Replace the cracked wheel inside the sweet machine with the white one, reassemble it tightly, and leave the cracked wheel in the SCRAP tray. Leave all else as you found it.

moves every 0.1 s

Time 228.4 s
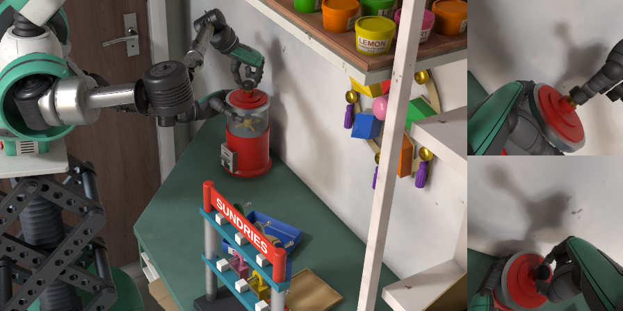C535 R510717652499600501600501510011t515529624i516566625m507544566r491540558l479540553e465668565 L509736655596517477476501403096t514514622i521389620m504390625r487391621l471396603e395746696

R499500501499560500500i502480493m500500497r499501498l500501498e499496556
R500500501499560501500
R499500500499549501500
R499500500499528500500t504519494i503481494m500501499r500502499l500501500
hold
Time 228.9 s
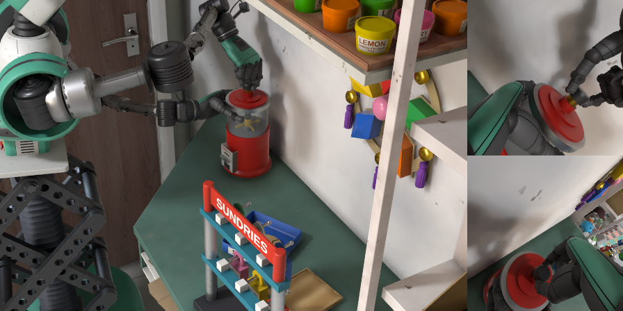C535 R510717652500600500573500431012t515528624i515565625m507544563r490542556l478541551e464669588 L509736655596517476476501403096t514514622i521389620m504390625r487391621l471396603e395747696

hold
hold
R500500500500499500500t501515496i502486496
R500500500500498500500t500505499i501495499e500496500
R500500500500497500500t500499500i500501500
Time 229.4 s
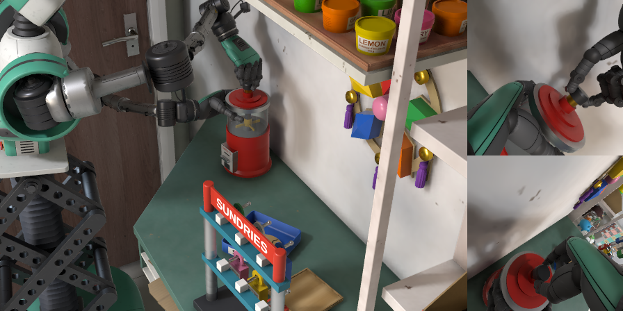C535 R510717652500600500573500431013t516528624i515566625m507545562r490543556l478542551e463668588 L508736655596517476476501403096t514514622i521389620m504390625r487391621l471396603e395747696

R499500500500494500500t500499500i500501500
R500500500500476500500t500498500i500502500
R500499500500455500500t500498500i500502500
R499498499500443499500t499495500i500504500m500499502r500499501l500499501e504498445
R499498499500441499500m500499506r500499502l500500503
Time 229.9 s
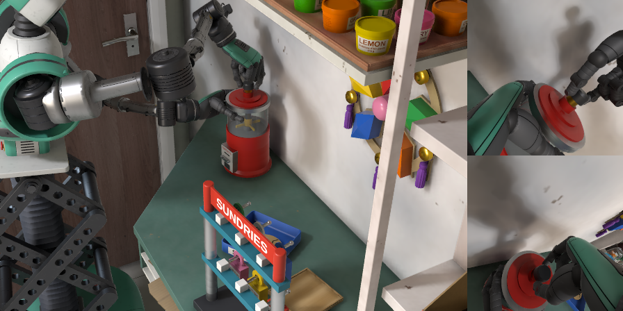C535 R510717652500600500597500477018t516524624i515570625m507545563r490543556l478542551e465667574 L509736656596517476476501403096t514514622i521389620m504390625r487391621l471396603e395747696

R499498499500441499500m500500507r500498506l500499504e498506449
R499498500500441499500m500500506r500499504l501497504
R499498499501443499500i500501500m500500505l501498504
R500499499501445499500m500500502r500498503l501499504
R501499499501447499500m499500502r500498503l500500502
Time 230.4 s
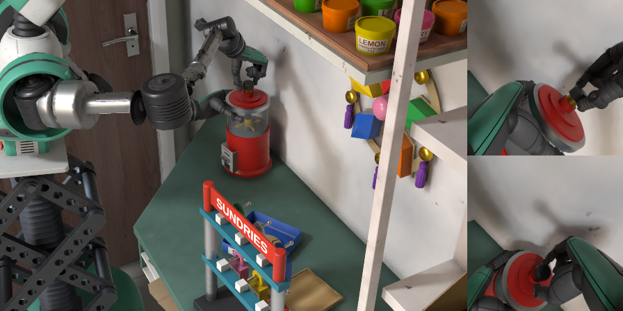C535 R509717652500600499571501570022t515521624i515573625m507544572r490540562l479539558e464673555 L509736655596517476476501403096t514514622i521389620m504390625r487391621l471396603e395746696

R501499500500448500500m499500502r500499503l500500502e502517501
R501499500500448500500
R501499501500446500500
R501500501500444500500m500500501r500501501
R500501501500442499500r500501501e503503553
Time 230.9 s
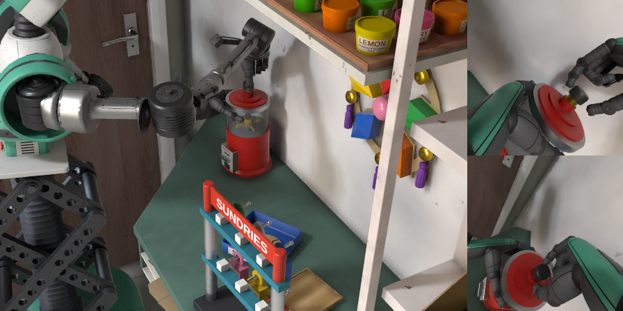C535 R510717652500600499486501599022t515521624i515573626m506544574r490539565l478539560e466682564 L509736655596517477476501403096t514514622i521389620m504390625r487391621l471396603e395747696

R498501500501451499500
R498499500501473500500
R498499500500491500500
R500499499
hold
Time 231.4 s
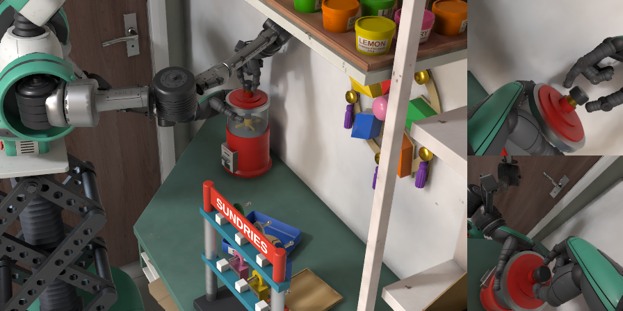C535 R510717652500600501444499583022t515521624i515574626m506543574r490540566l478539560e466681578 L509736655596517477476501403096t514514622i521389620m504390625r487391621l471396603e395747696

hold
hold
Rt500501500i500497500
R499499499499501500500t500507500i500494500
R500499499499502500500t500509500
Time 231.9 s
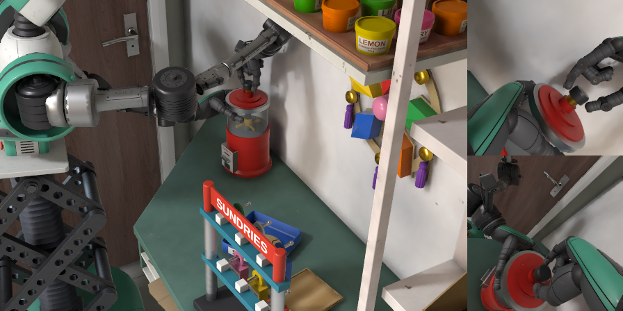C535 R510717652500600500445500583021t515522624i515572626m506543574r490540566l478539560e466681578 L509736655596517476476501403096t514514622i521389620m504390625r487391621l471396603e395747696

R500499500500503500500t500503501i500494500 Lt500475505i500507503m501516502r500510503l501501501
R500500500500506500500i500499499
R500500500500523500500t500505499i501492498l501500499
R500499499500543500500t501514496i502485496m500500497r500500497l501500497e499500450
R500498498501554500500t502520494i503480494
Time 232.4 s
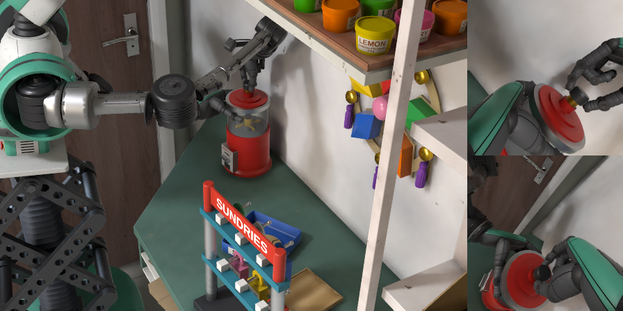C535 R510717652500600498473501596013t515527624i515568625m506544573r490540565l479539558e466681568 L509736656596517476476501403096t514515621i520390621m503391625r487392621l472397603e395747696

R499498498501555500500t501518494m500500497r500500497l501500497
R499498499501553500500t501518494i502478493m500500497r500500497l501500497e493482469
R499498500501552500500m500500497
R499498500501552500500m500500497r500500497l500500498 Lt501474505i500505502m501514502r500509502
R499499500501553500500m500500497r500500497l500500498
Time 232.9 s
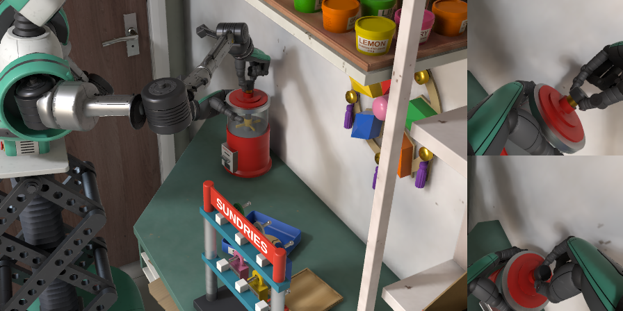C535 R510717652499600499561501579012t515529624i515568625m506544568r491540560l479539554e463673554 L509736655596517476476501403096t514515621i520389621m503391625r487392621l472397603e395747696

R499499500500554500500
R499499500500556500500i504479494m500500497r500501498l500501498
R499499500500558500500
R499500499500559500500
R500500500500560501500m500501498r499501499l500501499e499494554
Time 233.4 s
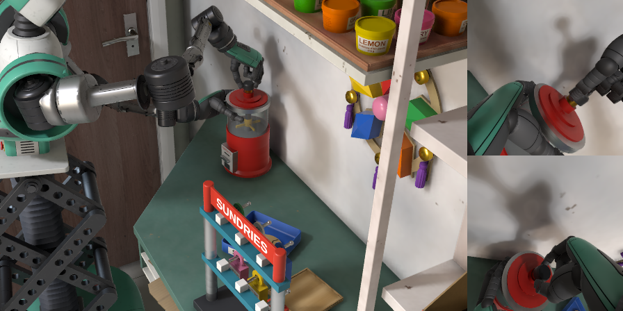C535 R510717652500600500600500493012t516528624i517567625m506544564r491541557l479540552e465668570 L509736655596517477476501403096t514515622i520389621m503391625r487391621l472397603e395747696

R499500500500560501500t501517495i502481494
R499500500499552500500t500516496i501483495r499501499l500501499 Lt502474505i500506502m502515501r501509502l499501501
R498500499499531500500t500511497i500489497r500502499
R498500499500512500500t500510498i500490498l500501500
Rt500512497i501488497
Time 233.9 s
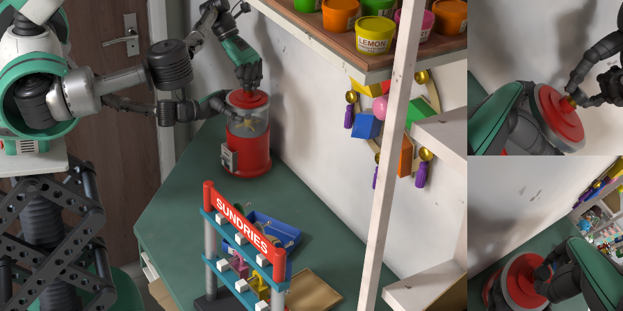C535 R510717652501600499571499430013t516527624i515567625m506545563r490543556l478542551e463668589 L509736656596517476476501403096t515515622i520389621m504391625r487392621l471397603e395746696

R499500499t500514496i502485496
Rt500517495i502483494
Rt501519495i503481494
Rt500512497i502488497
R499500500500498501500t500503500i501497500 Lt500474505
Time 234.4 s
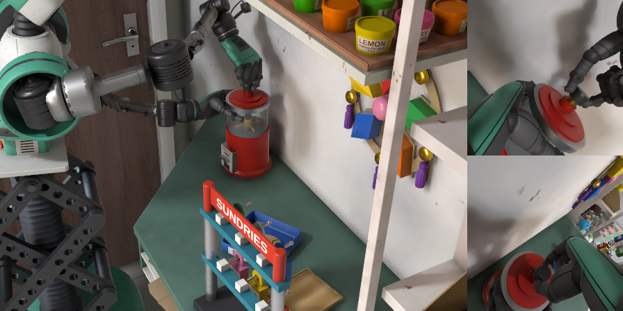C535 R510717652501600500571499430013t516527624i515566625m506545563r490543556l478542551e463668589 L509736655596517477476501403096t515515622i520389621m504391625r487392621l471397603e395746696

R499500500500497501500t500499500i500501500
R500500500500497500500t500498500i500501500
R500500500500491500500t500498500i500502500
R500500500500471500500t500498500i500502500e504495471
R499499499500452499500t499496500i500505500m500499503r500499502l500499501
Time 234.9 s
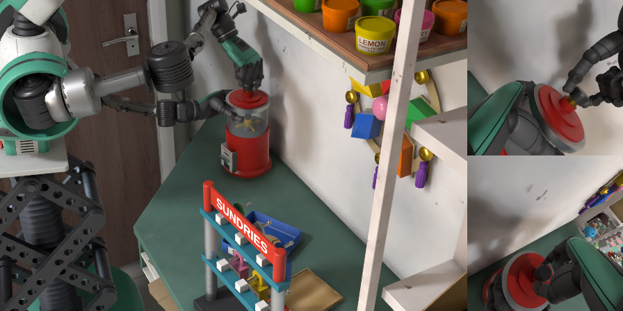C535 R510717652500600499583500445017t516524625i515569626m506545563r490543556l478542551e464668584 L508736655596517476476501403096t514515622i520389621m504391625r487392621l471397603e395746696

R499498498500443499500i500504500m500499507r500497503l501498505
R499497499500441499500i500502500m500498507r500498506l500499503e500502445
R499498500500441500500m500500506r500499504l501499505
R499498500501441500500m500500505l501499504
R500499500501443500500m500500502r500500502
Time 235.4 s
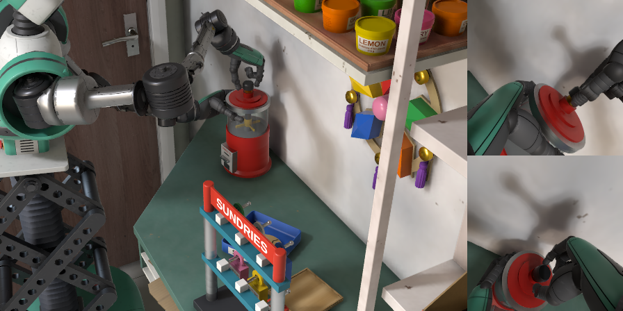C535 R509717652499600498591501541022t515521625i515573626m506543572r490540562l479540557e464670560 L508736655596517476476501403096t514515622i520389621m504391625r487392621l471397603e395746696

R501498499501445499500m500500502r500500502l500500502 Lt500473505l501501500
R501499499501447499500r500500502l500500502e500515490
R501499500501448499500r500500502
R501499500501448500500m500501501r500500502
R501498501500446500500
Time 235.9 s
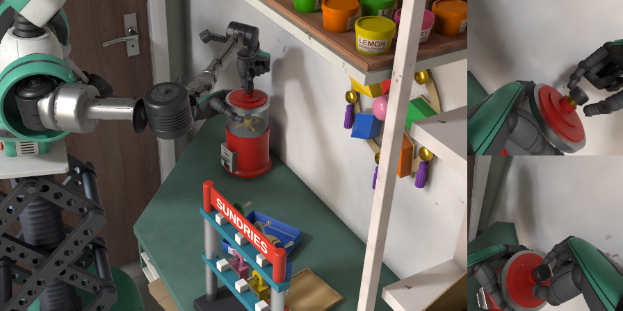C535 R510717652500600499521501598022t515521625i515573626m506543574r490540565l479539560e465679557 L509736655596517477476501403096t515515622i520389621m504391625r487392621l472397603e395747696

R500500500500444500500r500500501
R499500501500442499500
R499500501500455500500e499495551
R498500501500477500500
hold
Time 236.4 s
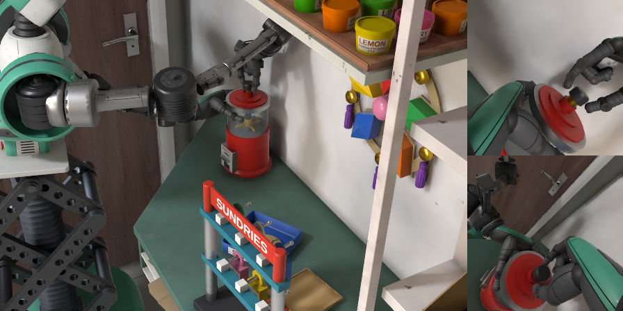C535 R510717652499600500445500584022t515521625i515573626m506544574r490540566l479539560e466680578 L509736656596517476476501403096t515515622i520389621m504391625r487392621l472397603e395747696

hold
hold
hold
hold
Rt500504500i500496500 Lt498472504i501505501m501514501r500508502
